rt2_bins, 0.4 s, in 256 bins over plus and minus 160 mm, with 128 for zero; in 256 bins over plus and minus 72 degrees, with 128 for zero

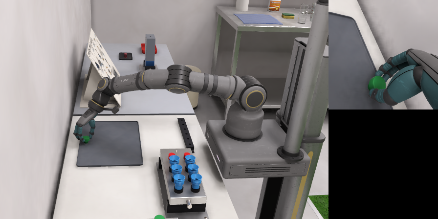R 647 -112 28, 0 0 -100, 87 49 0, 20, tips 13 22 104, 20 54 105, 6 55 105. Base. Camera 546 1198 812, -14 -88 -45, -99 13 5

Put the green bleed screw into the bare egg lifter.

0 120 134 158 128 128 150 238 129 128 128 128 128 128 128 128 128 128 128 128
